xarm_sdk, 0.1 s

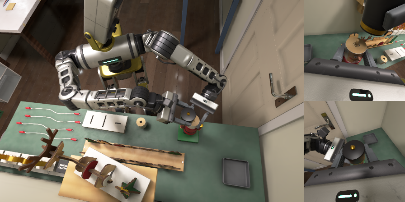R 498 284 311, 38 79 -49, 90 -44 0, 56. L 500 310 214, 62 -69 -38, -74 -67 0, 51. Base. Camera 692 160 941, -42 0 -91, 21 97 -10
right.set_servo_cartesian([498.1, 284.4, 310.8, 179.5, -60.9, 64.6])
right.set_gripper_position(431)
left.set_servo_cartesian([500.3, 310.3, 214.1, 179.9, -67.9, -47.6])
left.set_gripper_position(391)
base.move(0.0, 0.0, 0.0)

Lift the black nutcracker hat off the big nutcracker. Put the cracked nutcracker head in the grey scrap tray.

right.set_servo_cartesian([494.4, 242.0, 304.8, 179.9, -58.9, 62.1])
right.set_gripper_position(325)
left.set_servo_cartesian([500.3, 310.2, 228.2, 180.0, -67.9, -47.6])
left.set_gripper_position(280)
